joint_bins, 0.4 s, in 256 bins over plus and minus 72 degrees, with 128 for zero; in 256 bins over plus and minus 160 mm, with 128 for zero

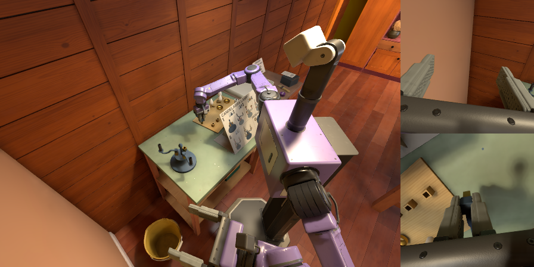R joints 79 91 86 109 58 91 -128, 409 -464 137, -1 0 -100, 87 49 -1, 17. L joints 144 120 77 138 80 54 -17, 433 363 546, 94 -34 -7, -35 -93 -13, 94. Torso joints 838. Base. Camera 380 496 1001, 3 -69 -72, -100 -1 -4

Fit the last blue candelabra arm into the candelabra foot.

123 107 142 122 122 141 167 0 128 127 129 127 128 129 129 255 125 128 128 128
